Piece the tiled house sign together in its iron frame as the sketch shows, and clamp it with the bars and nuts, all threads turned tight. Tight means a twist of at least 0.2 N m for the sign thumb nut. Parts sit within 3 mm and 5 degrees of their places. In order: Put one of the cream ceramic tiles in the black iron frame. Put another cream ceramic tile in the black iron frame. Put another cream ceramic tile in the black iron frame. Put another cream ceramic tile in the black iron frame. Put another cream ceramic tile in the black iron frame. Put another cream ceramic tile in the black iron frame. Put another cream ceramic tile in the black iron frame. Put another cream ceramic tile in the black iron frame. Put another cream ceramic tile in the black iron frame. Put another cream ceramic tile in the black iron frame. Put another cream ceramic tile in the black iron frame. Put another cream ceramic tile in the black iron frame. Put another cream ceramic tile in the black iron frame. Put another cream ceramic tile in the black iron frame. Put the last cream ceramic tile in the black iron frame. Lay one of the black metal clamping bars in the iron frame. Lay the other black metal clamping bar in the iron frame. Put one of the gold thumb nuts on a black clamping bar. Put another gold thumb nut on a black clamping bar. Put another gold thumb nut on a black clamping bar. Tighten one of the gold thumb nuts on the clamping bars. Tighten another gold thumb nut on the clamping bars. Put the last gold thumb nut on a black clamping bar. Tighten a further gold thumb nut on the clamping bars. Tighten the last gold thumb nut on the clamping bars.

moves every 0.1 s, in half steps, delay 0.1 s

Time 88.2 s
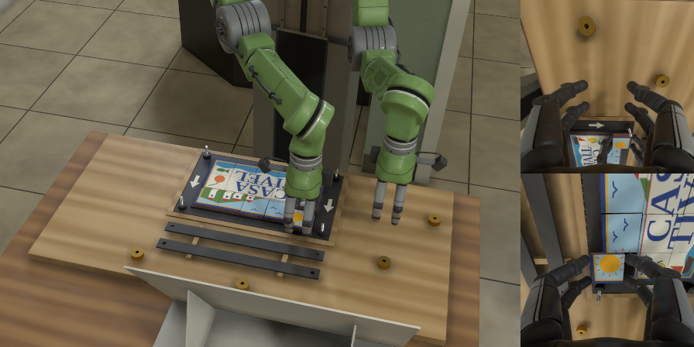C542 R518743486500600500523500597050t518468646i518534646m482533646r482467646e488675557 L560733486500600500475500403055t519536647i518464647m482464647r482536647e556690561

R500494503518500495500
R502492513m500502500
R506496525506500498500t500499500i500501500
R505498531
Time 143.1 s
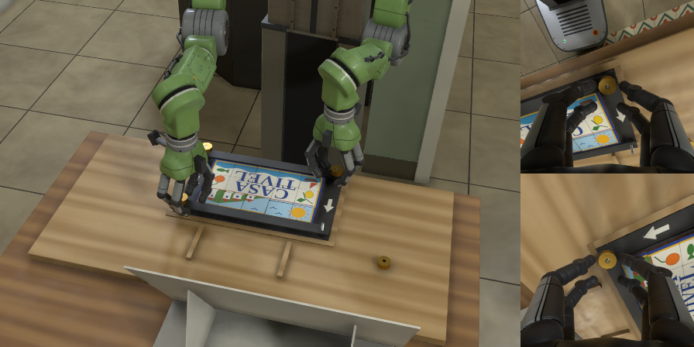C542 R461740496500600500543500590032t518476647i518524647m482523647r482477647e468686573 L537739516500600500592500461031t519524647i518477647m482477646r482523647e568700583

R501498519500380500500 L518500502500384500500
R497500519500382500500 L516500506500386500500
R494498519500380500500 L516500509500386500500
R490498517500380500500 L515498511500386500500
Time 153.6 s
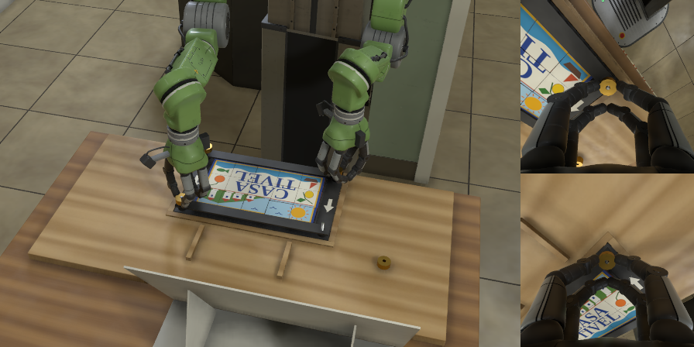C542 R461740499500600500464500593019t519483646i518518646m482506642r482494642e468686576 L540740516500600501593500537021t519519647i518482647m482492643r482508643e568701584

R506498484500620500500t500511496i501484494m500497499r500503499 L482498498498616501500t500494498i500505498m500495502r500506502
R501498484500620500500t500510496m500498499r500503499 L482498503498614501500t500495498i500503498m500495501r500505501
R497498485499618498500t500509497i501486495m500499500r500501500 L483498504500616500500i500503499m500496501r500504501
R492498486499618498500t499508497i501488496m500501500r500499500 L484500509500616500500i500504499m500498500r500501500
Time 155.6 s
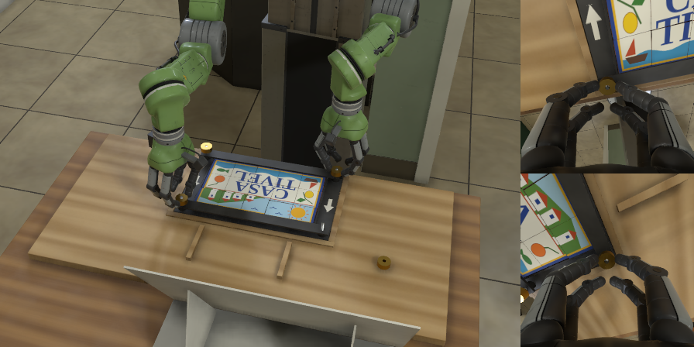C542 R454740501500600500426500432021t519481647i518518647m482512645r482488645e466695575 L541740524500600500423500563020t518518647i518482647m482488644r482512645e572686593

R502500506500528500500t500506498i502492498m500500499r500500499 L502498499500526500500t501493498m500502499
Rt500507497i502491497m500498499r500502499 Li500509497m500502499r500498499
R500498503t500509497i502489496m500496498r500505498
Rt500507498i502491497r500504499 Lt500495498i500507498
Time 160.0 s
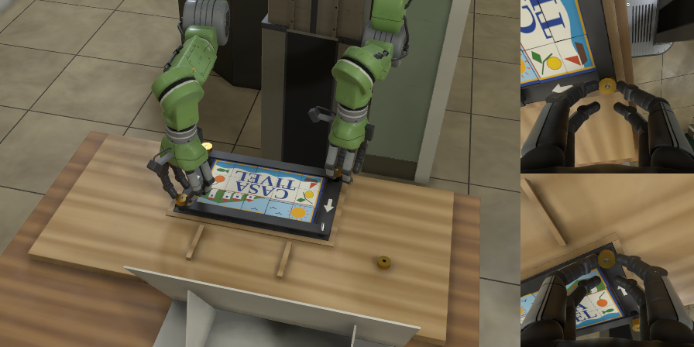C542 R459740502500600500420500560021t519481647i518518647m482516646r482484646e468684578 L543740518500600500547500588022t519519647i518481647m482484646r482516646e568702586

R505500497500546500500t500526487i500467481m500470483r500530483 L495500496500550500500t500480491i500527487m500524488r500476488
R509498491498584501500t500525488i500469483m500475486r500525486 L490498492500592500500t500487495i500518493m500510495r500490495
R508496487498604501500t500523490i500470485m500483492r500517492 L486498490500614500500r500496498
R507496485500610500500m500485492r500515493 L483498493500618500500t500487495i500519492m500506498r500494498
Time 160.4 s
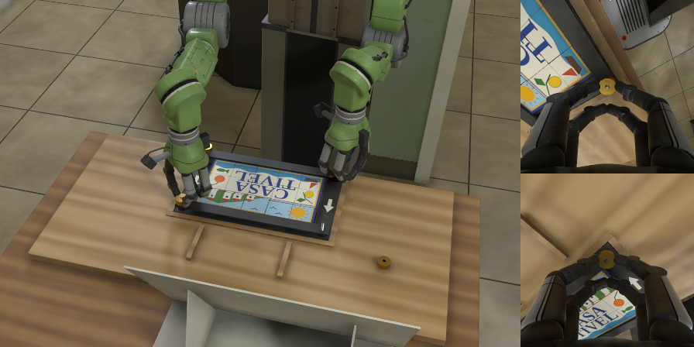C542 R461740500500600500460500592018t519483646i518517646m482505641r482495641e468686576 L541740516500600500587500549019t519517646i518483646m482494642r482506642e568701584

R501496484499610498500t500521491i500471486m500485493 L482498498500618500500t500486494i500521491m500508496r500492496
R499496484500608500500t500520491i500472487m500487493r500513493 L481498501498618501500t500484493i500523490m500510495r500489495
R495498486500608500500t500518492i500474488m500489494r500511494 L482498505498618501500t499483492i500525489m500512494r500488494
R494498487498608501500t500517493i500475489m500490495r500510495 L484498509500616500500t499479491i500529487m500516492r500484492
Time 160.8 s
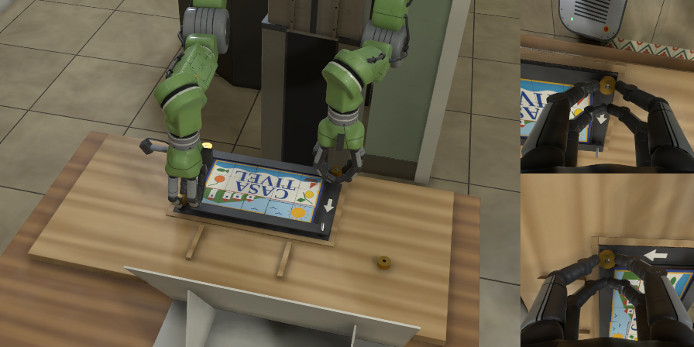C542 R461740496500600500538500593018t518483646i518517646m482505642r482494642e468687573 L537740516500600500594500465019t519517646i518483646m482494642r482505642e568700583

R490498490498608501500t500516494i500477490m500491496r500509496 L486498512500616500500t499480491i500528487m500515493r500486493
R487498492500608500500r500508497 L489498515500618500500m500514493
R485498493500608500500t500516494i500478491m500492497 L491498519500618500500t500482492i500527488m500513494r500487494
R485498496500608500500t500515494i500479491m500493497r500507497 L494498519500618500500t500483493i500525489m500511495r500489495
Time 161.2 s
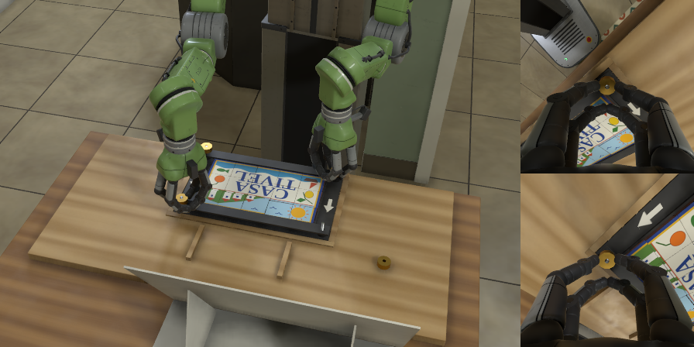C542 R459740494500600500592500538019t518483647i518517647m482506642r482494642e467688570 L534740519500600500535500406018t518517646i518483646m482495642r482506642e569697585

R483498500500608500500t500513495i500480492m500495498r500505498 L499498520500618500500t500484493i500524490
R484498501500602500500t501512495i500482493m500496498r500504498 L502498520500618500500i500523490m500510495r500490495
R490498502500564500500t501512496i500483494m500497499r500503499 L505498518500618500500t500485494i500522491m500509496r500491496
R496498501498526501500t502511496i499484494m500498499r500502499 L509498516500610500500
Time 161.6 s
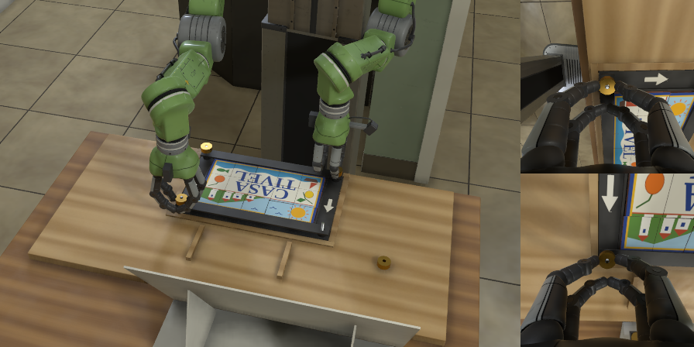C542 R456740494500600500596500474020t517482647i518518647m482506643r482494643e466689569 L535740522500600500452500412018t518517646i518482646m482494642r482506642e572694588

Ri499483494 L507498510500570500500m500508496r500492496
Ri499484494r500502499 L503498505500526500500t500486494i500521491
Rt500511496i499485494m500498499 Lt500488496i500517494m500505498r500495498
Rt500510496i499485494m500499499r500501499 L500498500t499487495i500518493m500506497r500494497
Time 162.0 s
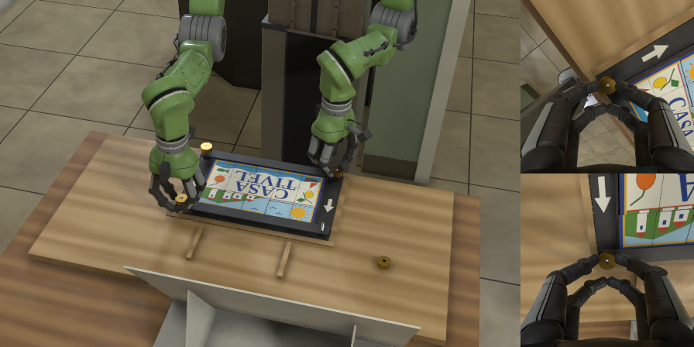C542 R456740494500600500596500471019t519482647i518518647m482506643r482493643e466689570 L535740524500600500427500432019t519517646i518483646m482494643r482506642e572692589

Ri499486495r500501500 Lt499486495i500519493m500507497r500493497
Lr500494497
Rt500511496i499484494m500497499r500503499 Lt500487495i500518493m500506497
Rt500512495i499482493m500496498r500504498 L500498500t500488495i500517493m500505498r500495498
Ri499482493 Li500516494m500504498r500496498
Rt500512496i499483494 Lt499489496m500503499r500497499
Ri499482494 L502498499i500515495
Rt500512495i499482493m500496498r500504498
R496496498500514500500t500520490i499470485m500485492r500515492 L503498500500516500500t500481492i500526488m500514493r500486493
R493498500500544500500t500530483i499457473m500472482r500528482 L505498504500542500500t500471484i500540476m500527482r500473482
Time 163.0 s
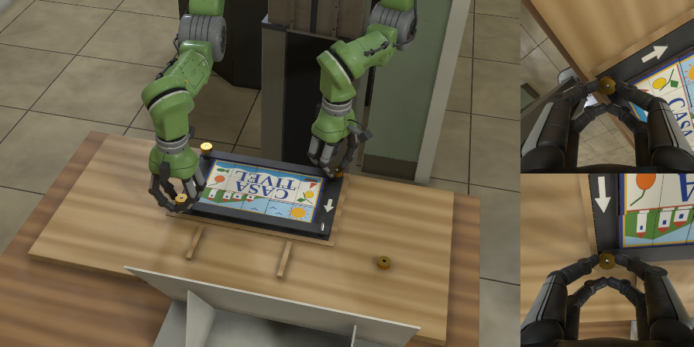C542 R456740494500600500594500467019t518483647i518518647m482506642r482494642e466689570 L536740524500600500425500434019t519517647i518482647m482494643r482506643e572692589

R493498500498550501500t500532482i499454470m500470479r500530479 L509498506500560500500t500467481i500545470m500531477r500469477
R493496497498530501500i499455470 L509498506498566501500t499466480i500546470m500532477r500468477
Ri499456470 L508498504498552501500i500545470
Ri499456470 L504498502500526500500
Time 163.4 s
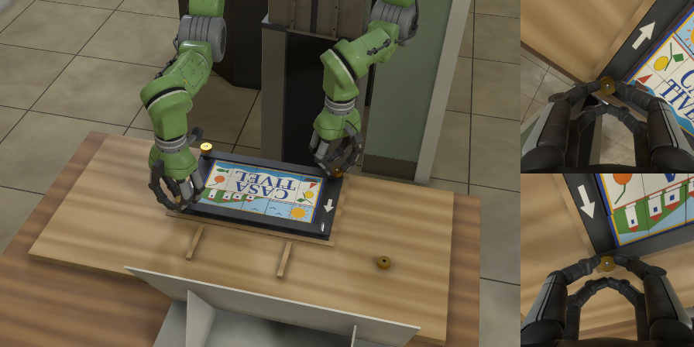C542 R455740495501600500584500446016t518485646i518516646m482505641r482495642e466690570 L537740525499600500405499470017t519517647i518484646m482495642r482505642e573690591

Ri499456470
L500498500499502498500
hold
Ri499456470
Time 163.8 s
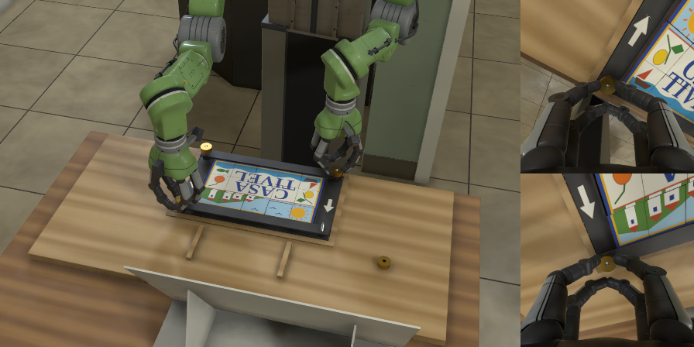C542 R455740495501600501584500446016t518485646i518516646m482505641r482495642e466690570 L537740525500600500404500473017t519517647i518484646m482495642r482505642e573690591

Rt500517493i499475489m500484491r500516491 L504498499500524500500
R495496493498500501500t500499500i500499500m500499500r500501500 L510498500500568500500
Ri500501500m500501500r500499500 L513498501500576500500
R495496493498498501500t500499500i500501500m500501500r500499500 L507498500500544500500
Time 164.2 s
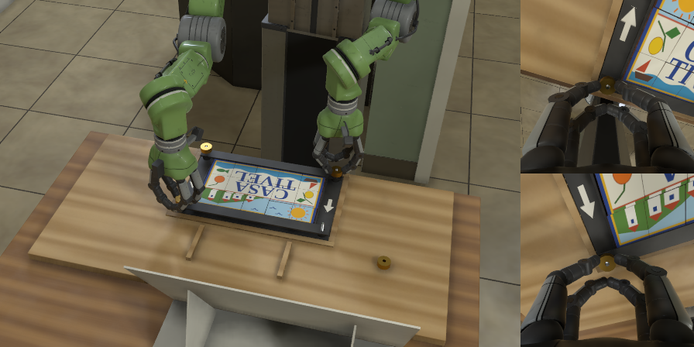C542 R455740495500600500584500446021t518482646i518519647m482506642r482493643e466690570 L539740525500600500400500508017t519517647i518484646m482495642r482505642e573689593

Rt500499499i500500499m500501499r500499499
Rt500498499i500501499m500502499r500498499
R504500502500478500500t500494500i500504499m500510502r500490502
R509500499500442500500t500494501i500505500m500513504r500488504
